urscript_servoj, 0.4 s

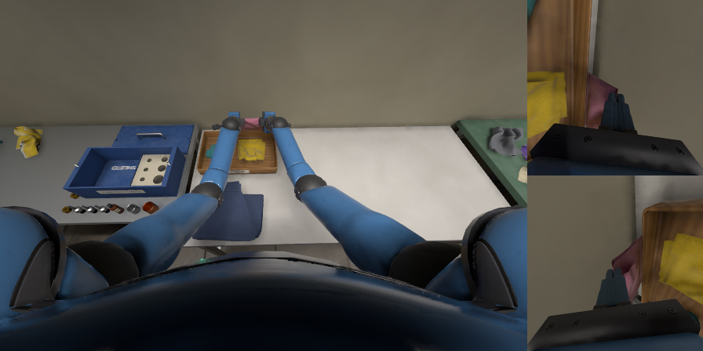R joints -15 40 51 10 -35 -90, 812 7 172, 77 31 -55, -58 -1 -81, 2. L joints -8 35 61 -12 -43 -76, 813 139 170, 81 2 -58, 58 0 81, 3. Torso joints 717. Base. Head 0 60. Camera 97 0 826, 50 0 -87, 0 -100 0
servoj([-0.2653, 0.7002, 0.8867, 0.1771, -0.6115, -1.5683]) # right
rq_move(250) # right
servoj([-0.1464, 0.6110, 1.0611, -0.2095, -0.7419, -1.3262]) # left
rq_move(248) # left
set_torso([0.717])
set_base([0.000, 0.000, 0.0000])
set_head([0.0008, 1.0480])

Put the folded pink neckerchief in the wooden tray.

servoj([-0.2721, 0.6399, 0.9811, 0.1630, -0.6982, -1.5316]) # right
rq_move(252) # right
servoj([-0.1518, 0.5558, 1.1395, -0.1935, -0.8152, -1.3387]) # left
rq_move(255) # left
